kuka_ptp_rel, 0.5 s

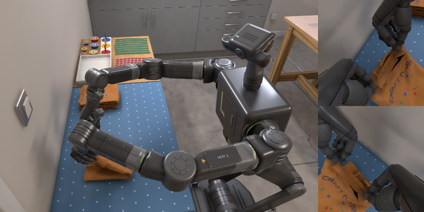R joints 92 19 -67 60 80 -82 30, 626 -69 953, -36 20 -91, 92 27 -30, 0, tips 12 47 122, 21 46 124, 4 58 127, -13 47 122, -27 49 110. L joints 98 12 -78 44 97 -80 2, 633 54 949, -39 -6 -92, -77 57 29, 0, tips 17 -51 120, 17 -60 126, 4 -50 123, -12 -49 122, -28 -51 110. Torso joints 221. Base. Camera 498 665 1714, -13 -74 -66, -99 16 2

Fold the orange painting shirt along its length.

R: PTP_REL {A1 -1.50, A2 -1.42, A3 -0.52, A4 -3.82, A5 -1.96, A6 3.37, A7 -3.30}
L: PTP_REL {A1 -1.82, A2 -0.25, A3 -0.03, A4 -0.21, A5 -2.17, A6 4.77, A7 -1.59}
